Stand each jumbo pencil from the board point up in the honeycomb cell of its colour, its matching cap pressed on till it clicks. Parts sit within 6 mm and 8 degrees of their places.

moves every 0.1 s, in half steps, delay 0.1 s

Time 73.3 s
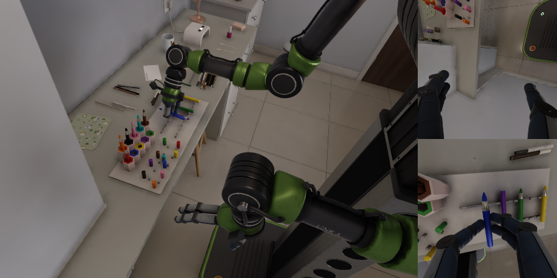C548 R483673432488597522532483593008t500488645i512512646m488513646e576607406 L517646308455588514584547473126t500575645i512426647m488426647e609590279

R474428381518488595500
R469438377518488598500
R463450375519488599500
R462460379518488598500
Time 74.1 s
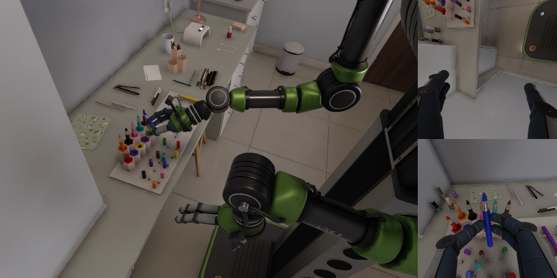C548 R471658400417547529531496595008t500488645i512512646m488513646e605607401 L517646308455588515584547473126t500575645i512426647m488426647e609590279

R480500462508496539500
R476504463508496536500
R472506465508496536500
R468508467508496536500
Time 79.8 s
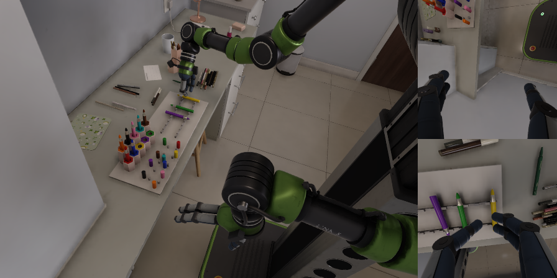C548 R497682477510599504531494595016t500483645i512516646m488517646e556595434 L517646309455588514584547473126t500575645i512426647m488426647e609590279

R508526515500500494500
hold
hold
R500500500
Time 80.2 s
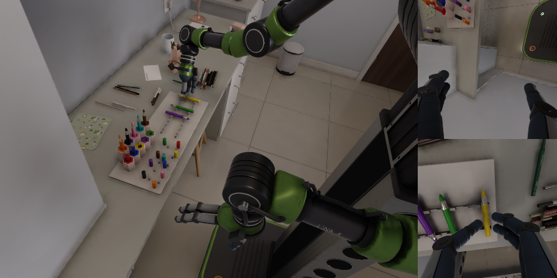C548 R498684479511599504531493595016t500483645i512516646m488517646e553592438 L517646308455588514584547473126t500575645i512426647m488426647e609590279

hold
hold
R501500498
R501512498
R503524497
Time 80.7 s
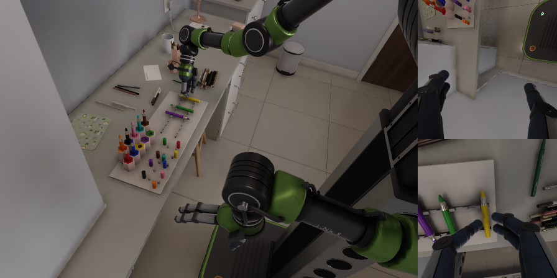C548 R498685479511599504531493595016t500483645i512516646m488517646e553592438 L517646308455588514584547473126t500575645i512426647m488426647e609590279

R501530498
R501528498
R501518498
R501510498t500504500i500496500m500497500
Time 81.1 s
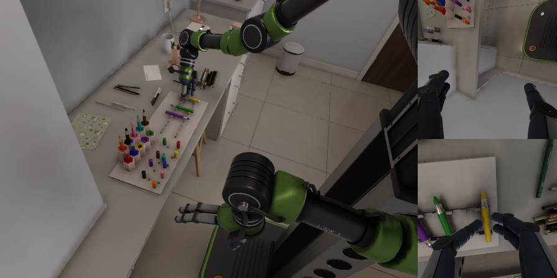C548 R498689479511599504531493595016t500483645i512516646m488517646e550589441 L517646308455588514584547473126t500575645i512426647m488426647e609590279

Ri500495500m500496500
R501502498500500500500t500504500m500496500
Rt500499500i500495500m500496500
Ri500499500m500496500
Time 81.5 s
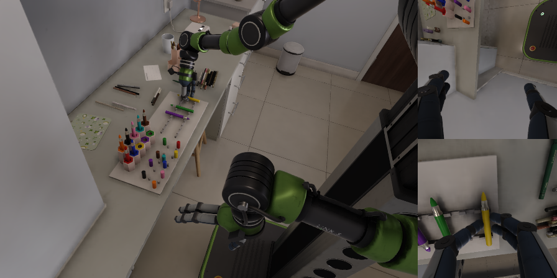C548 R498690479511599504531493595010t500485646i512512647m488512646e549589441 L517646308455588514584547473126t500575645i512426647m488426647e609590279

Rm500496500
Ri500501500m500498500
Rt500505499i500496499m500498499
Rt500509497i500493498m500496498
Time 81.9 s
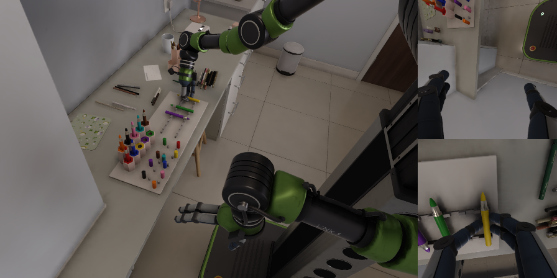C548 R498690479511599503531493595010t500484645i512512647m488511647e549589442 L517646308455588514584547473126t500575645i512426647m488426647e609590279

Rt500511496i500491497m500493497
hold
Ri500491496m500492497
hold
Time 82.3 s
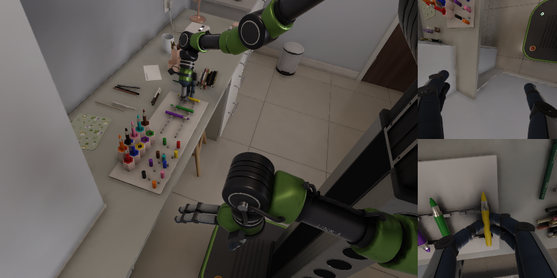C548 R498690479511599503531493595008t500486645i512511647m488510646e549589442 L517646308455588514584547473126t500575645i512426647m488426647e609590279

hold
R503498497
hold
hold
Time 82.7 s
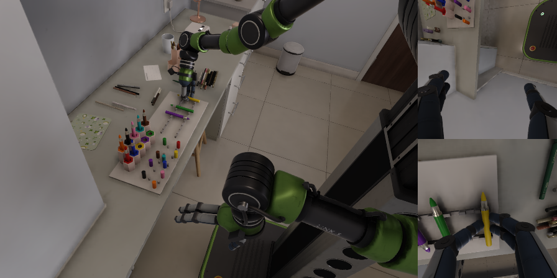C548 R498690479511599503531493595007t500486645i512510647m488510646e550589441 L517646308455588514584547473126t500575645i512426647m488426647e609590279

hold
hold
R500478494
R496456489
R494434471502500510500
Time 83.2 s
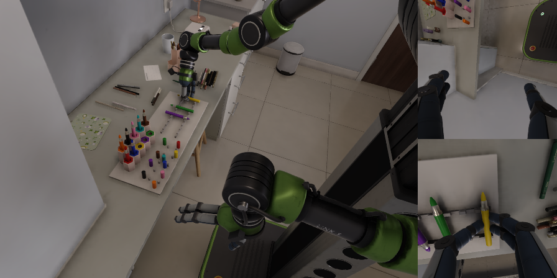C548 R498688478511599503531493595007t500486645i512510647m488510646e551591439 L517646309455588514584547473126t500575645i512426647m488426647e609590279

R491418452504500517500
R488414426508498533500
R484414403513496549500
R478420382516494564500
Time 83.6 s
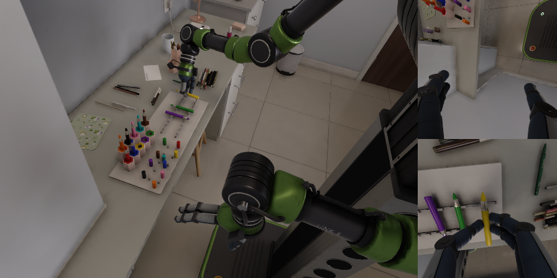C548 R495676470498600507531494595007t500486645i512510647m488510646e564601425 L517646308455588514584547473126t500575645i512426647m488426647e609590279

R473428367519494572500
R468436360519494578500
R465444355519494578500
R462452352518496577500
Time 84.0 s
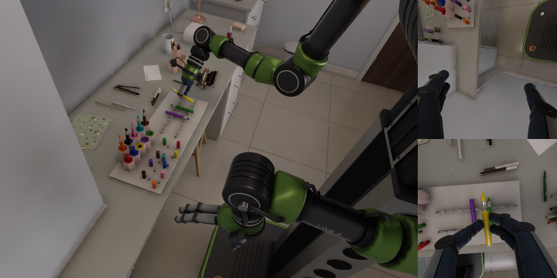C548 R489666450461591516530496595007t500486645i512510647m488510646e584608405 L517646308455588514584547473126t500575645i512426647m488426647e609590279

R459460353518496577500
R456468353518496577500
R453474353518494577500
R452482360518494577500
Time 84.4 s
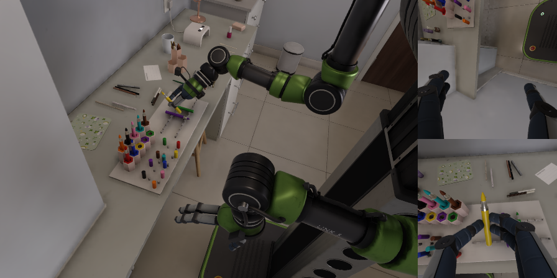C548 R481660427429567522528499596007t500486645i512510647m488510646e602607395 L517646308455588514584547473126t500575645i512426647m488426647e609590279

R453490371518496574500
R452498384518496571500
R452506397517498565500
R445514404515498561500
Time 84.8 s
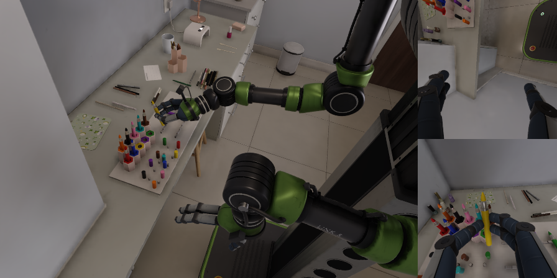C548 R474658410410537524526501597007t500486645i512510647m488510646e607607398 L517646308455588514584547473126t500575645i512426647m488426647e609590279

R442522423515500550500
R440524445511500533500
R448520468507502519500
R465512483
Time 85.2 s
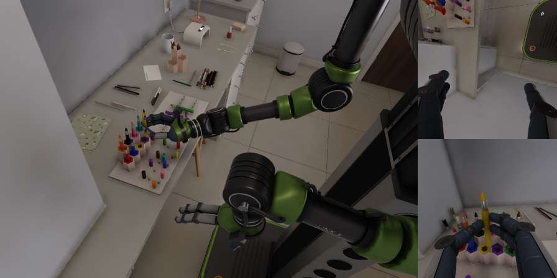C548 R465660398404512525525500597007t500486645i512510647m488510646e595608401 L517646308455588514584547473126t500575645i512426647m488426647e609590279

hold
hold
hold
hold
